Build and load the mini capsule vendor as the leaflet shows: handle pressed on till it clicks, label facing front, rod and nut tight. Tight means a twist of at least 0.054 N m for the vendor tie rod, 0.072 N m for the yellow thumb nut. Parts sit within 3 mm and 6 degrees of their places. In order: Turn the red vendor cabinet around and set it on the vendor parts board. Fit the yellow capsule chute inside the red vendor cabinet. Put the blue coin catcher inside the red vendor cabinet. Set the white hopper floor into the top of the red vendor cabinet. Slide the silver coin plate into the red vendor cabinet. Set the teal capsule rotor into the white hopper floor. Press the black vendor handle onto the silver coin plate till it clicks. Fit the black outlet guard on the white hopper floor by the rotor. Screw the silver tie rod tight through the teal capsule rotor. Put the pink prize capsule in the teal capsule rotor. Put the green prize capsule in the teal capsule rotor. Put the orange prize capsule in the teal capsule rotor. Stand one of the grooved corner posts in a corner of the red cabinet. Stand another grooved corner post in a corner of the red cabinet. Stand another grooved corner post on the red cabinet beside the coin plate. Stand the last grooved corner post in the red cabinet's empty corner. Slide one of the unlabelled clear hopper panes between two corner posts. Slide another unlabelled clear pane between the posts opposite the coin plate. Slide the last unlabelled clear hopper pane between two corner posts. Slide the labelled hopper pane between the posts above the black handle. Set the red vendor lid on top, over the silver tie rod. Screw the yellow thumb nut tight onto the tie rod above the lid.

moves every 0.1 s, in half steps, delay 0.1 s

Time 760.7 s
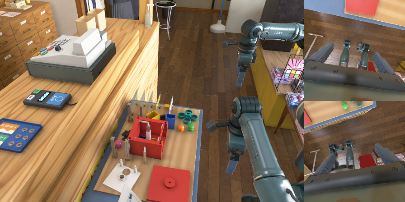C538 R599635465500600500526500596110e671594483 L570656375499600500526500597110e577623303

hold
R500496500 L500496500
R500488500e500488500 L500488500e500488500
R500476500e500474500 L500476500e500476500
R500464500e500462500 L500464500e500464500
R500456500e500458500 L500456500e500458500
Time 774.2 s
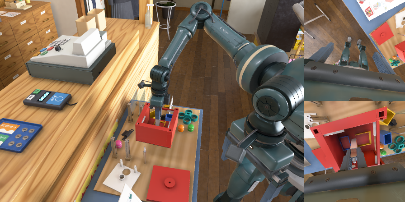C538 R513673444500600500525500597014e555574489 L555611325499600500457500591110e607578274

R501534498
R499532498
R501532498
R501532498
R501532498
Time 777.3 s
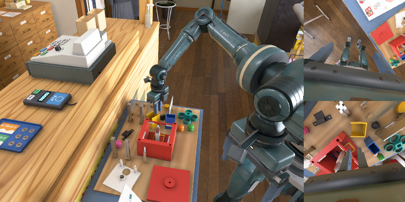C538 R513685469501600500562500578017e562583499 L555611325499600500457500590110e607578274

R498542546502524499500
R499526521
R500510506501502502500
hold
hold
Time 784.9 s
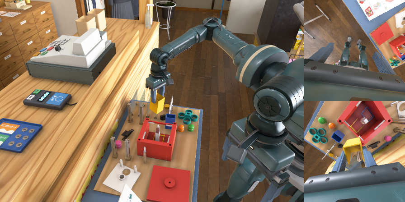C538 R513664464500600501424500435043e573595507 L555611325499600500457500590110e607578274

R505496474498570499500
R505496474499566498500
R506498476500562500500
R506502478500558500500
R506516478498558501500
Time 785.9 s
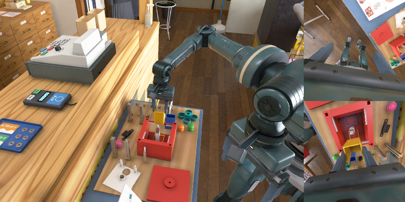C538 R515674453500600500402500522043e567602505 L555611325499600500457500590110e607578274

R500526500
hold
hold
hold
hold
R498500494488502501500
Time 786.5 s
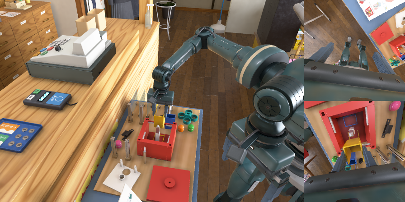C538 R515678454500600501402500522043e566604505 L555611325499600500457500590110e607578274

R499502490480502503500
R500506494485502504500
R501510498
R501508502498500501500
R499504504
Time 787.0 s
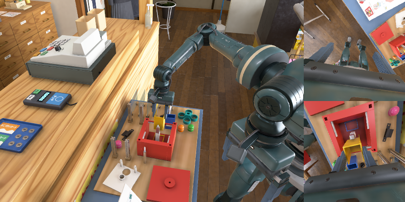C538 R515679452498600491403500523043e568600506 L555611325499600500457500590110e607578274

hold
hold
R501504502
R501508502
R500510500
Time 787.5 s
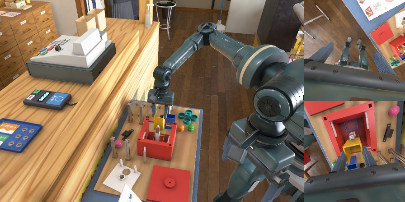C538 R515680453498599490403500523043e569600506 L555611325499600500457500590110e607578274

R500510500
R500506500
R500502500
hold
hold
R500518500499500498500
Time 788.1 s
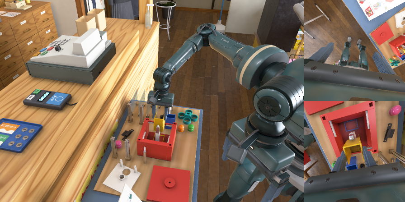C538 R515682453498599490403500523043e568601505 L555611325499600500457500590110e607578274

R500538500
R500554500499500496500
R498556499499500496500
R498552499498500494500
R496544501500500492500
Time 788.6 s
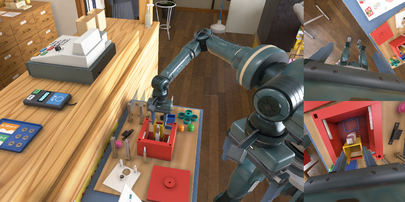C538 R515693453501599489403503523043e566607504 L555611325499600500457500591110e607578274

R496530501498500494500
R496518501499500496500
R496508501
R494502500
R494498500
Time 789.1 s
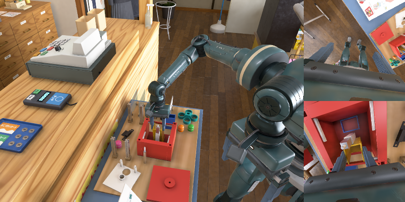C538 R514699453505599489403508523043e563613503 L555611325499600500457500590110e607578274

hold
R496502501
R498504501500500506500
R500508500501500510500
R502510499503500512500
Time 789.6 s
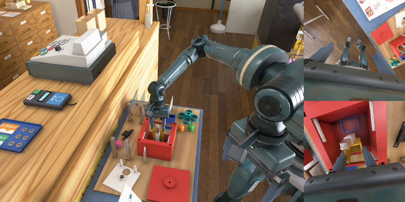C538 R514700453504599489403507523043e563614502 L556611325499600500457500590110e607578274

R502512499503500510500
R502510499502500508500
R502506499
R500502500
hold
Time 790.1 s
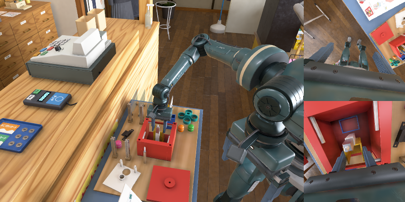C538 R515702453499600491403501523043e564612503 L555611325499600500457500590110e607578274

hold
R500500500499500502515
R500500500499500502509
R500502500500500500500
hold
R500488500
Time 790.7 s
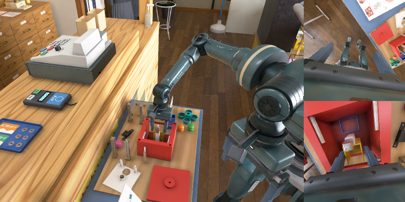C538 R515702453498599490403500523052e564612503 L555611325499600500457500590110e607578274

R500464500
R503440505
R509428512498500501500
R517434526496498501500
R528458542492496500500e543424515
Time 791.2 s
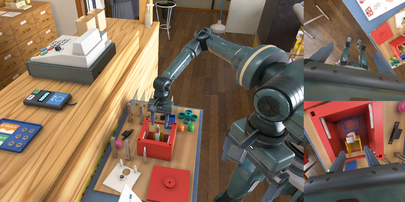C538 R515693453498599490403500523052e567604505 L555611325499600500457500590110e607578274

R541488559487492499500e549424512
R551514573482492503500
R551530575484492502512
R543534567486494504500
R528534542490496503500
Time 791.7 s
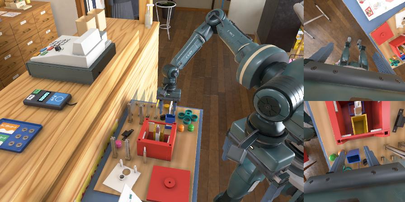C538 R525688468497598480402500518052e578585507 L555611325499600500457500591110e607578274

R514538521
R503530505
R501516502
hold
R502500499
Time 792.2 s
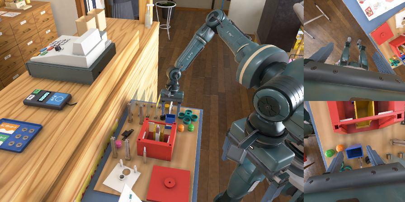C538 R530696476496597474401500516064e579587508 L555611325499600500457500590110e607578274

hold
hold
R500512506
R501524512
R502534508
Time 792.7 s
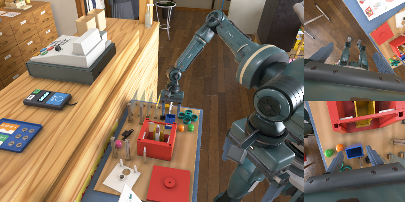C538 R530698477496597475401500516064e578587508 L555611325499600500457500590110e607578274

R501536502
R500524500
R500508500500500500460
R500500500500500500460
R500500500500500500460
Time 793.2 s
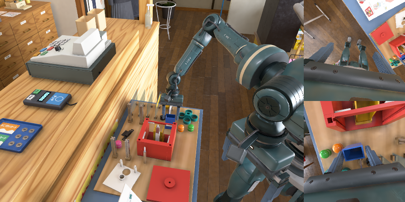C538 R531704478496597475401500516055e576591508 L555611325499600500457500590110e607578274

R498500501500500500460
R500500500500500500490
R500500500500500500490
R500496500500500500490
R500476500
R500448500
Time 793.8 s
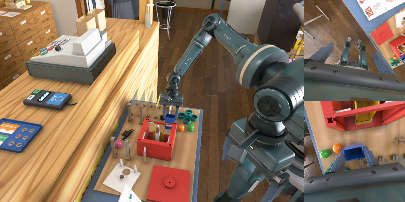C538 R531704478496597475401500515049e576591508 L555611325499600500457500590110e607578274

R500414500e542450501
R499392496
R490386480500500500500
R483394461
R470410434499502498500
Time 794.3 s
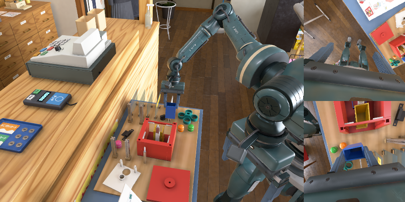C538 R530681476495597475401499516049e585578507 L556611325499600500457500591110e607578274

R460428411499506498500
R454448398502506499500
R451458393502506501500e440554500
R452476399500506500500
R455494411498506501500
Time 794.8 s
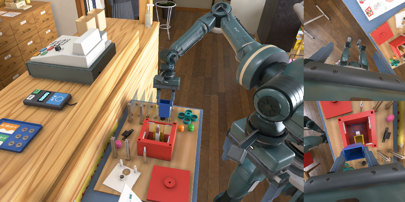C538 R519663453495597476402500520049e578581506 L555611325499600500457500590110e607578274

R465520431
R475544453501504502500
R486556473
R492560486
R498560494
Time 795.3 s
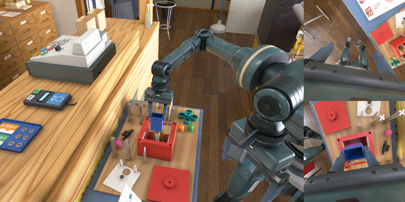C538 R511670436495597476403500523049e565608504 L555611325499600500457500591110e607578274

R499558498498500501500
R500554500
R500554500
R500554500
R500556500
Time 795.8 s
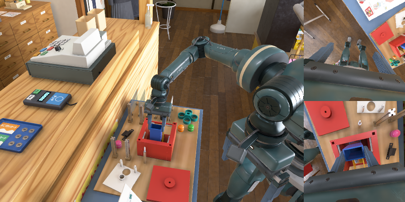C538 R511685436495597476403500523049e564616502 L555611325499600500457500591110e607578274

R500550500
R499542498
R500526500
hold
hold
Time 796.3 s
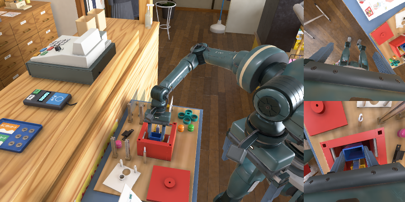C538 R511697435495597476403500523049e563622501 L555611325499600500457500590110e607578274

hold
hold
R501502502484498496500
R501504504471498491500
R500506506478500494500
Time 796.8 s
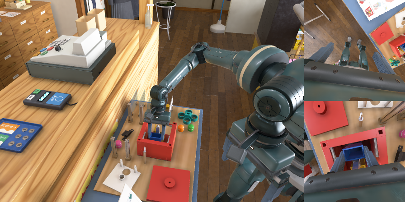C538 R511698436496596472403502522049e564621501 L555611325499600500457500590110e607578274

R497506503491500498500
R498506501
R497502503
R498500507
R496500507
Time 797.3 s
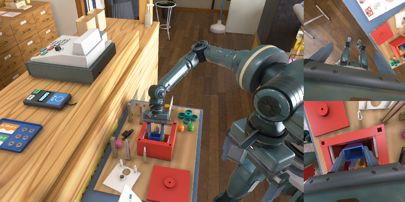C538 R510699437498593462403507522049e565620502 L555611325499600500457500590110e607578274

hold
hold
R498504501
R498506501
R498508501
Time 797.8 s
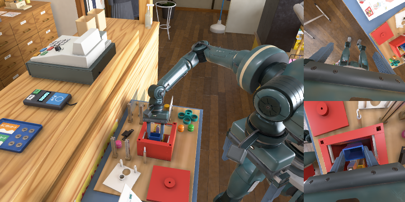C538 R510699437499593462403508522049e565620502 L556611325499600500457500590110e607578274

R500508500503500503500
R501510496510500506500
R502508493516500506500
R502508491516500506500
R502510493512500505500
